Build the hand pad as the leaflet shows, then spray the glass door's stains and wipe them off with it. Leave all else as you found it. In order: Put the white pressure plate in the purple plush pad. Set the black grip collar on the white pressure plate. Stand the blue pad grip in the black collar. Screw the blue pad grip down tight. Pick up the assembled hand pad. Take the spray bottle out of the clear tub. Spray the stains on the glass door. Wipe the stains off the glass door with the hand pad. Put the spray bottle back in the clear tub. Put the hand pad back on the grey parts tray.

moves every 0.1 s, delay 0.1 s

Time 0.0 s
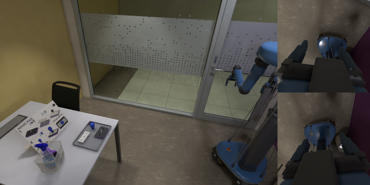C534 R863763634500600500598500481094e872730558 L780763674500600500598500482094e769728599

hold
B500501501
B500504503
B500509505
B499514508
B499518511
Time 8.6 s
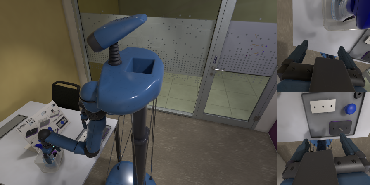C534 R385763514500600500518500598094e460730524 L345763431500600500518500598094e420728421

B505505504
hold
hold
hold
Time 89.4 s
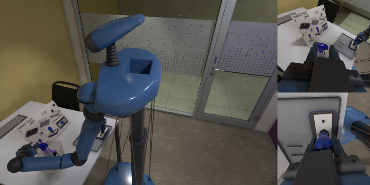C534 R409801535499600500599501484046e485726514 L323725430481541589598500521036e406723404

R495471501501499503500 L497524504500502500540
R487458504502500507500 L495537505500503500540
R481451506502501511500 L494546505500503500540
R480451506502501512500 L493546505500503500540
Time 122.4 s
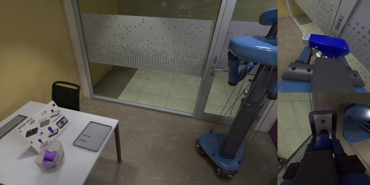C534 R844770662505597524488524404046e822725571 L785703708451541577584500554062e754723631

hold
hold
hold
hold
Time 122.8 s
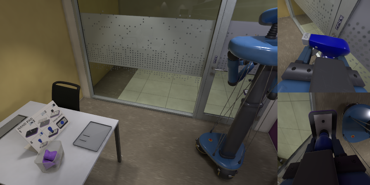C534 R843769662505597524489525404046e822725571 L784702708451541577584500554062e754723631

hold
hold
hold
hold
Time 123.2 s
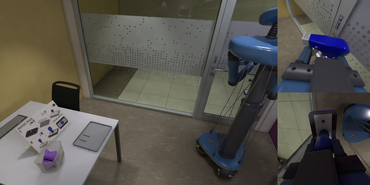C534 R843769662505597524488525404046e822725571 L784702708451541577584500554062e754723631

L508496507500506500500
L519493516500513500500
L530489525500520500500
L538486531500525500500
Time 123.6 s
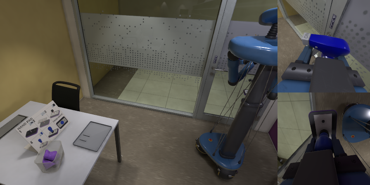C534 R843769662505597524488525404046e822725571 L792700714465541585593500538062e755722633

L543485531500528499500
L546484527500530499500
L548483521500532500500
L548483515501532500500
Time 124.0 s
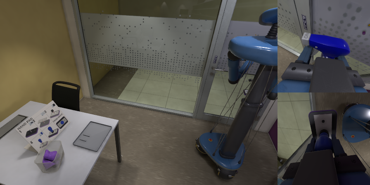C534 R843769662505597524488525404046e822725571 L812694726505541591600500494062e757720638

L547483507501531499500
L546483501500531499500
L543482495500532500500
L540483490500532500500
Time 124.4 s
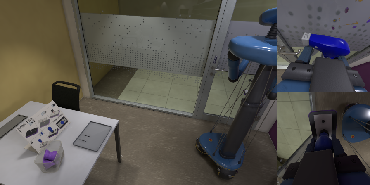C534 R843769662505597524488525404046e822725571 L830688728541541582590500455062e759718643

L537483485500531500500
L532483480500531500500
L527483475500532500500
L523483471500532499500
